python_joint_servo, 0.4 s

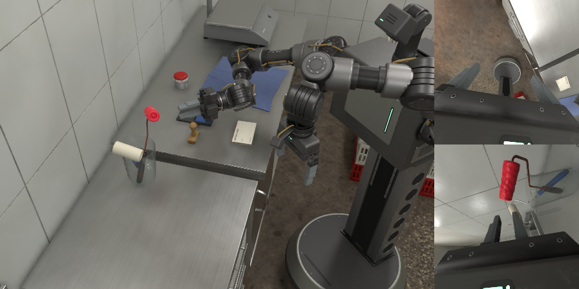R joints 55 55 -73 124 49 -63 130, 642 -345 211, 99 -12 -3, -2 6 -100, 25. L joints 141 5 -128 77 -74 56 152, 548 134 326, 0 0 -100, 0 -100 0, 110. Torso joints 721. Camera 1137 767 1176, -36 -64 -68, -87 49 0
right.servo_j([0.957, 0.968, -1.279, 2.160, 0.855, -1.091, 2.272])
right.gripper.move(0.025)
left.servo_j([2.457, 0.087, -2.234, 1.340, -1.299, 0.977, 2.649])
left.gripper.move(0.110)
torso.move(0.721)

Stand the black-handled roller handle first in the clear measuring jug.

right.servo_j([1.005, 1.020, -1.262, 2.241, 0.692, -1.131, 2.405])
right.gripper.move(0.070)
left.servo_j([2.456, 0.084, -2.237, 1.337, -1.299, 0.978, 2.647])
